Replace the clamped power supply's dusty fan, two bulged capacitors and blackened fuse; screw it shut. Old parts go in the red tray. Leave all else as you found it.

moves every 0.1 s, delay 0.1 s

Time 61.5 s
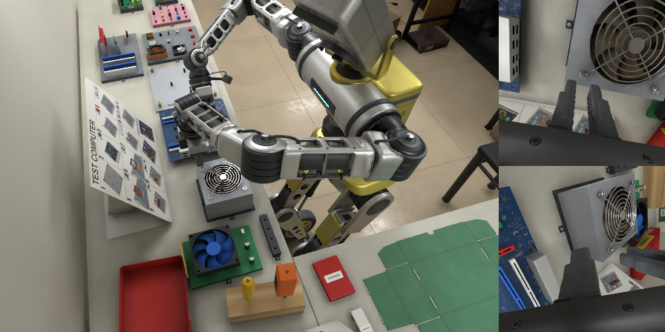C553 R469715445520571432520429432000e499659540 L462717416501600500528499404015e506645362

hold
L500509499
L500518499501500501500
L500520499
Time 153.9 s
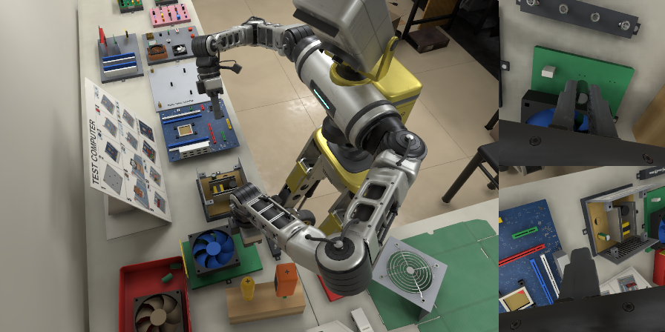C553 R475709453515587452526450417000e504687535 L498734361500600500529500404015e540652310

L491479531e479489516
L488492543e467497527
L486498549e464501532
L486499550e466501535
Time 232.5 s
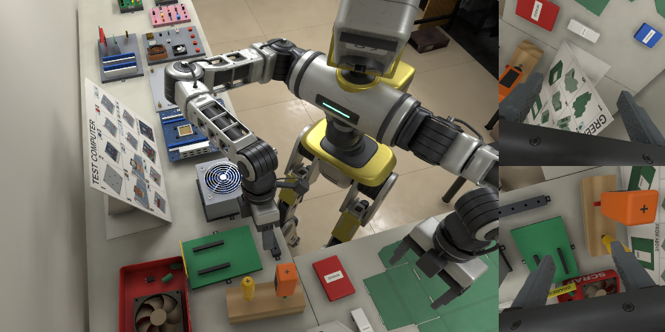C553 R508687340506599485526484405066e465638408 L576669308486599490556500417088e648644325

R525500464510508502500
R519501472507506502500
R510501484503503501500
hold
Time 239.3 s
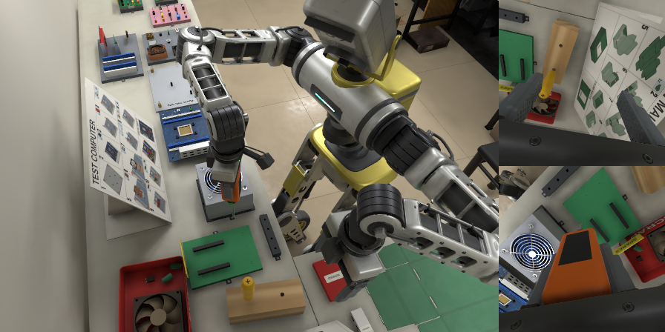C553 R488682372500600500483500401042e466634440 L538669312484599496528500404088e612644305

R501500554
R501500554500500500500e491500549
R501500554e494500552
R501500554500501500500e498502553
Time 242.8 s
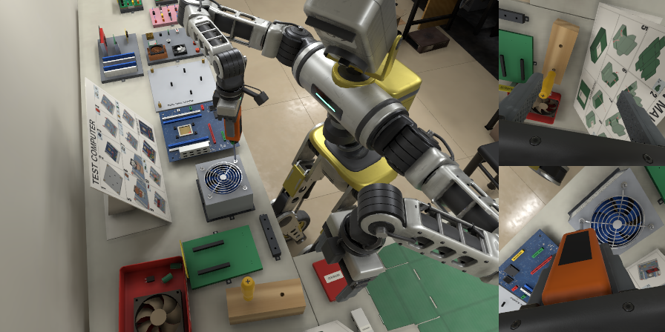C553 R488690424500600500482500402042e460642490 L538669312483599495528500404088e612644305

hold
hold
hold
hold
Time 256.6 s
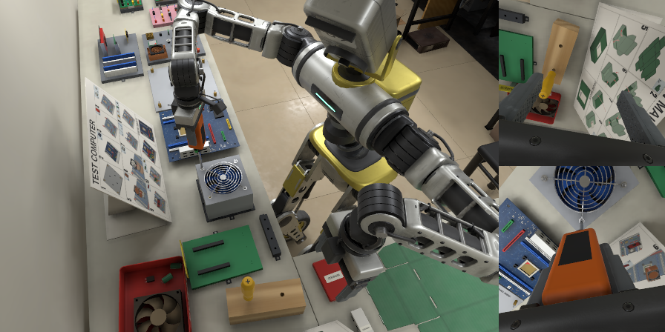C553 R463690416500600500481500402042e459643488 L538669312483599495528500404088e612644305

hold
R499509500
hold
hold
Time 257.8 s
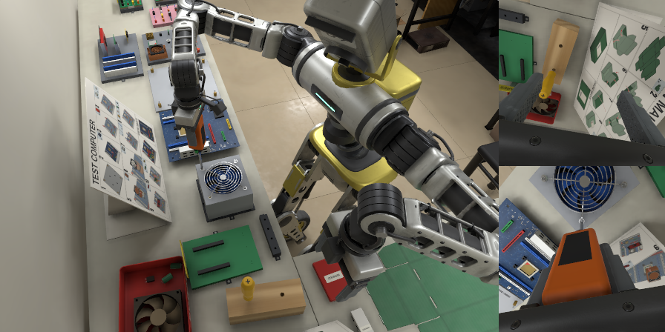C553 R463691416500600500481500402042e459643488 L538669312483599495528500404088e612644305

hold
hold
hold
R500507500
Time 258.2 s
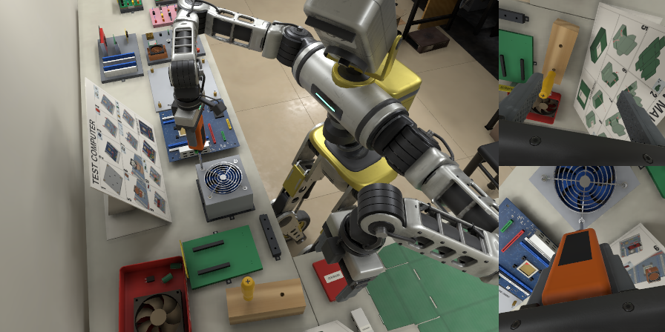C553 R463691416500600500482500402042e459643488 L538669312483599495528500404088e612644305

hold
hold
hold
hold
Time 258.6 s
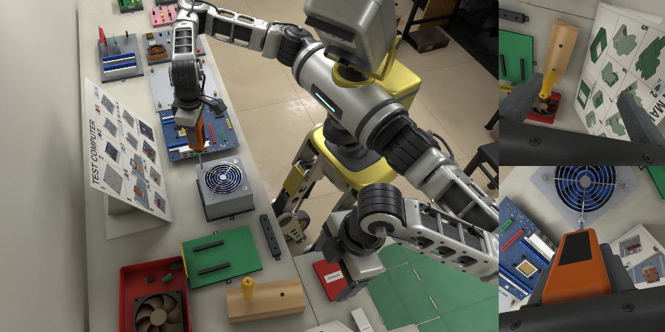C553 R463691416500600500483500401042e459643488 L538669313483599495528500404088e612644305

hold
R499493500
R499481500
R500473500
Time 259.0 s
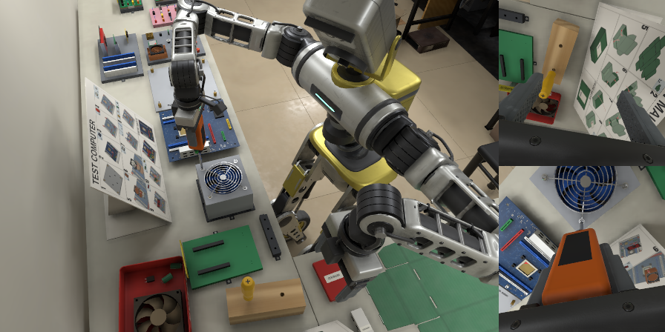C553 R463691416500600500483500401042e459643488 L537669312484599495528500404088e612645305

R501467500
R501468500
hold
hold
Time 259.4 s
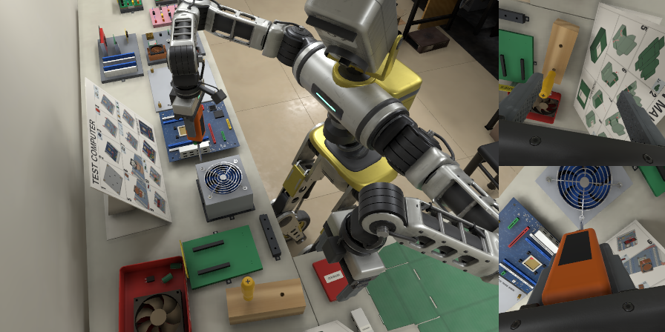C553 R463682416500600500481500402042e459640487 L538669312483598495528500404088e612644305

R500500500
hold
hold
B500500505
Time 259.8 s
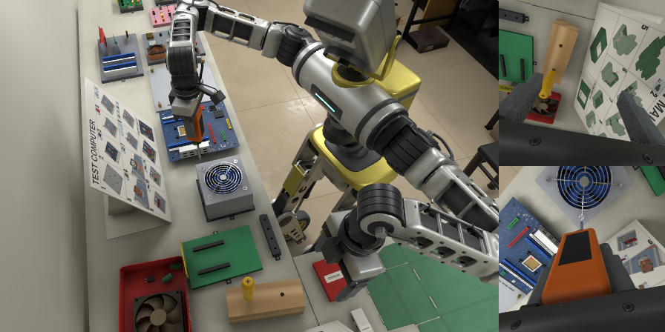C553 R463682416500600500481500402042e459640487 L538669312484599495528500404088e612644305

B500500517
B500500534
R501499498500499500500 L502500499 B500500550
B500500561
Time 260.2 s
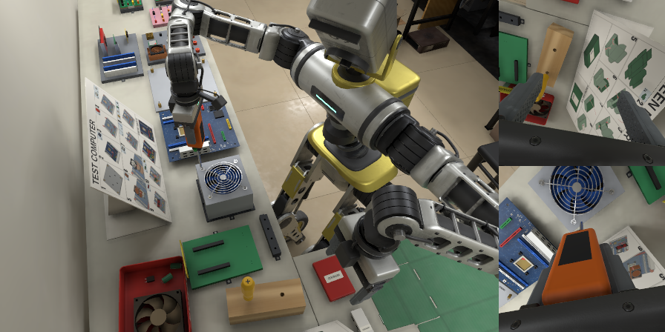C553 R464682409500600500488500401042e457640481 L546669311484599494534500406088e618644308

B500500564
B500500561
B500500553
B500500539
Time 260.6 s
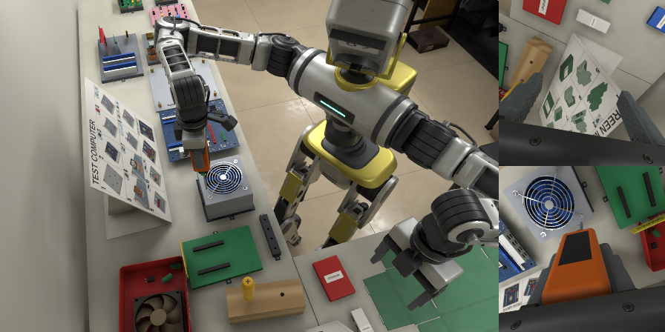C553 R469682389500600500508500400042e449640459 L569669308485599491551500414088e640645319

B500500522
hold
R499499502 L498500500
hold
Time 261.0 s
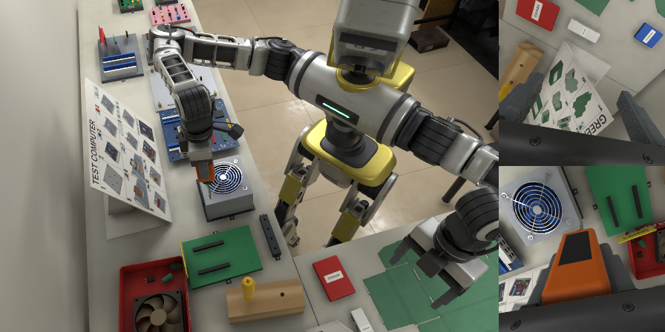C553 R472682383500600500513500401042e447640450 L576669308486599491556500417088e648645325

hold
hold
R510500487
R520500473
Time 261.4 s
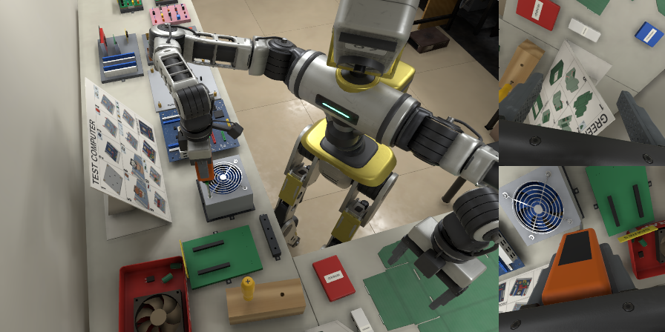C553 R472682383500600500513500401042e447640450 L575669308486599491556500417088e648644324

R528501463
R532501458
R533501456
R534501455499499500500e522494452
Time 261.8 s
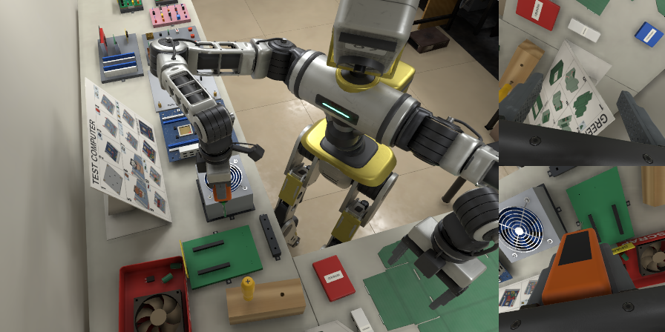C553 R485683367500600501513501401042e451638433 L575669308486599491556500417088e648644324

R534501455e526494453
R533500455e529496456
R533501455
R533501455
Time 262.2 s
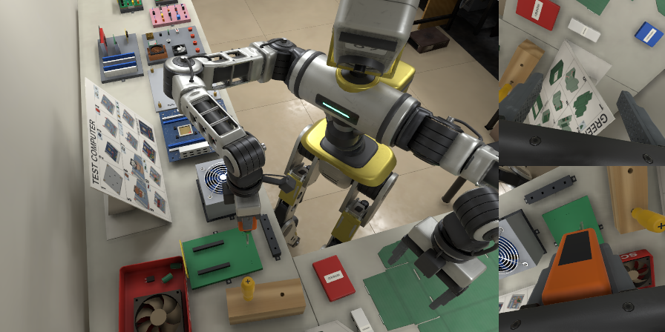C553 R499684348500600500514500401042e462637412 L575669308486599490556500417088e648644324

R533501455
R532502456500499500500
R529507461
R524514468
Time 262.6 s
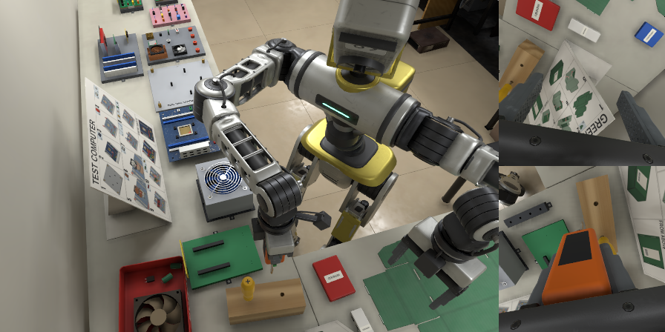C553 R512685331500600501514501401042e481638395 L575669308486599491556500417088e648644324

R513521481
R503523493
R498515499499500500500
hold
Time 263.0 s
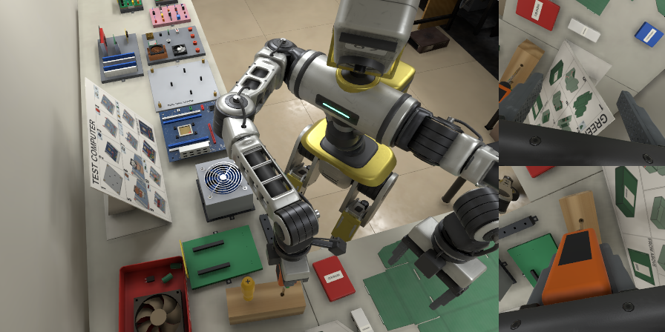C553 R519694322500600500515500401042e491643388 L575669308486599491556500417088e648644324

hold
hold
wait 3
R499499501
hold
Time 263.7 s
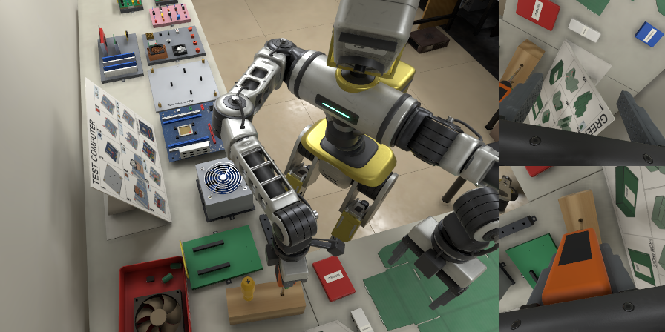C553 R519694322500600500515500401042e491643389 L575669308486599491556500417088e648644324

hold
hold
R502506500500500501500
R503513501
R502520501
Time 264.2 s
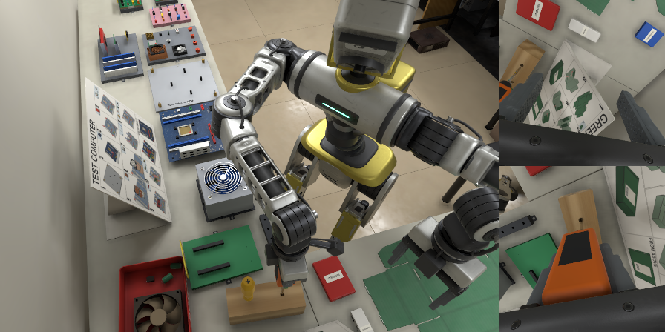C553 R519695322500600500515500401042e490644389 L575669308486599491556500417088e648644324

R500523501
R500526500
R500527500
R500521500
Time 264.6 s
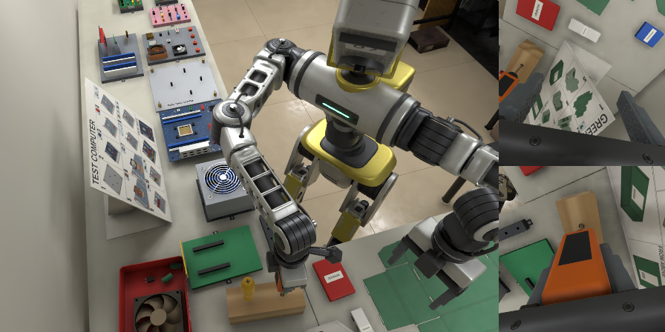C553 R520706323499600500515500401042e490649388 L575669308486599491556500417088e648644324

R500514500
R500506501
hold
hold
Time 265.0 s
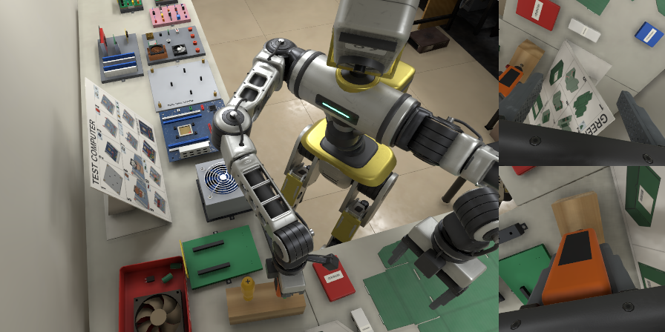C553 R520713323499600500515500401042e489652388 L575669308486599491556500417088e648644324

R500500500
R500501500500500500524
hold
hold
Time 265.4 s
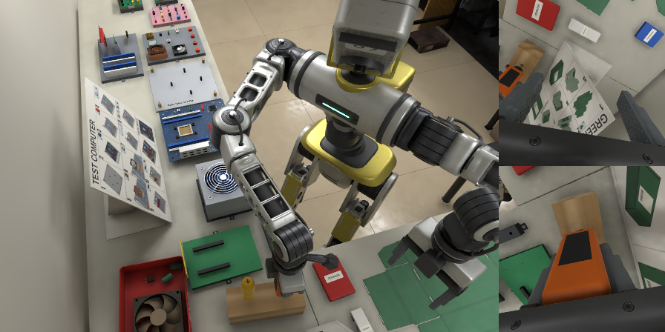C553 R520713323499600500515500401050e489652388 L575669308486599491556500417088e648644324

hold
hold
hold
R501497500
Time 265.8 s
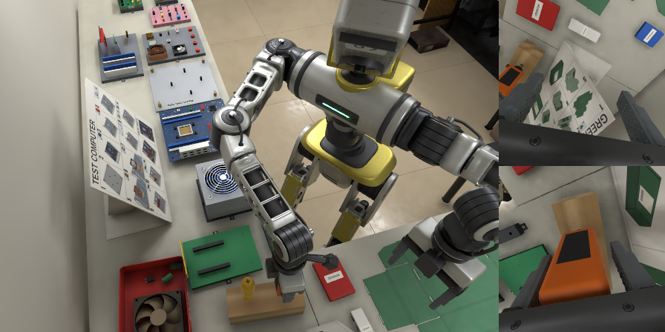C553 R519713323499600500515500401066e489652388 L575669308486599491556500417088e648644324

R501483500
R500468500
R499464500
R499468500
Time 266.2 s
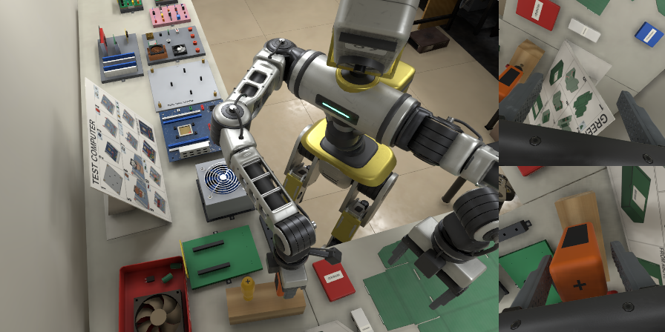C553 R520704323499600499515500401066e489649388 L575669308486599491556500417088e648644324

R500471500
R501471501
R505470509
R509471518
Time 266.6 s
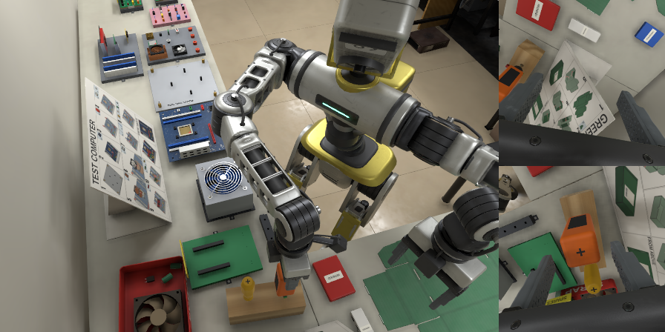C553 R520691323499600500515500401066e490642389 L575669308486599491556500417088e648644324

R513477528
R516484534
R517487537
R518487536
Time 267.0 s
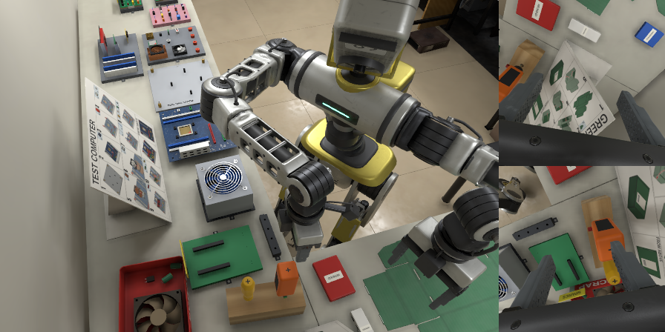C553 R526681336499600499515499401066e485635393 L575669308486599491556500417088e648644324

R515490529
R511493521501500500500e496490507
R505497511
hold
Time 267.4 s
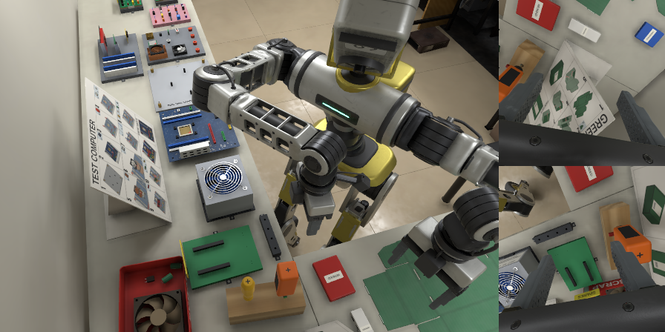C553 R531677347499600499515500401066e481631398 L575669308486599491556500417088e648644324

R500500500
hold
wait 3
R501501500
hold
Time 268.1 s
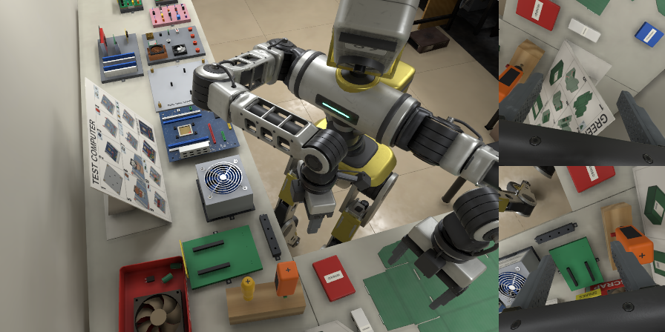C553 R531677348499600500515500401066e481630398 L575669308486599491556500417088e648644324

hold
hold
hold
hold
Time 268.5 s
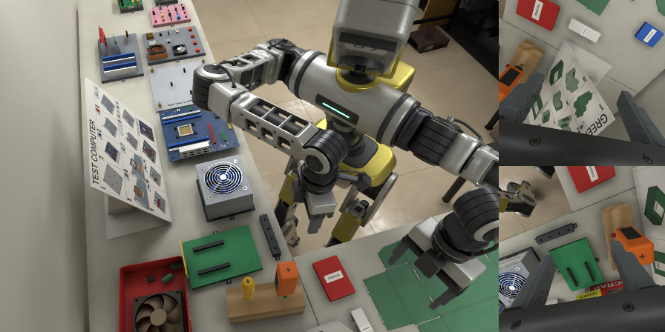C553 R532678348499600500515500401066e481631398 L575669308486599491556500417088e648644324

hold
hold
hold
hold
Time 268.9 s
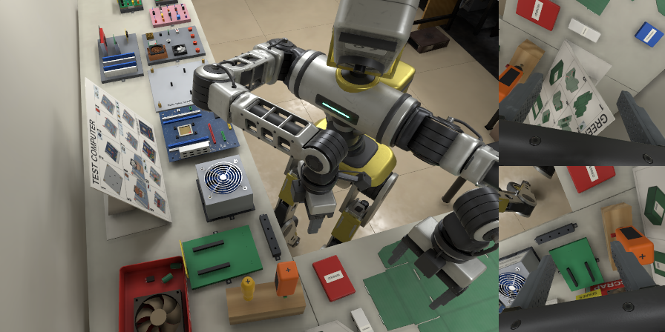C553 R532678348499600500515500401066e481631398 L575669308486599491556500417088e648644324

done
